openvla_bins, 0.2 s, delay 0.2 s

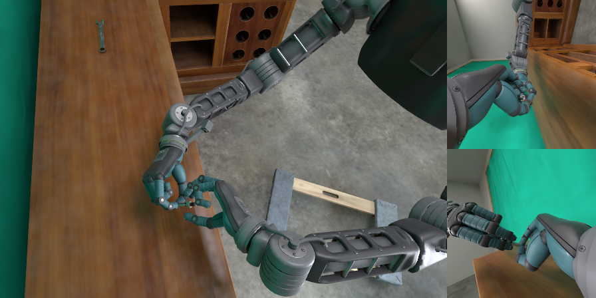R -100 129 580, 28 96 -4, -54 12 -83, 0, tips 17 35 106, 20 50 107, 6 45 63, -10 43 56. L -66 114 566, -89 14 43, -4 92 -38, 30, tips 15 -24 124, 24 -69 125, 7 -69 126, -10 -40 66. Base. Camera 1629, 13 -50 -85

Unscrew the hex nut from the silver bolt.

128 128 128 128 128 128 0 128 128 128 128 128 128 128 128 128 128 128 128 128 128 128 54 141 166 79 128 128 128 128 128 128 128 128 128 128 128 128 128 128 128
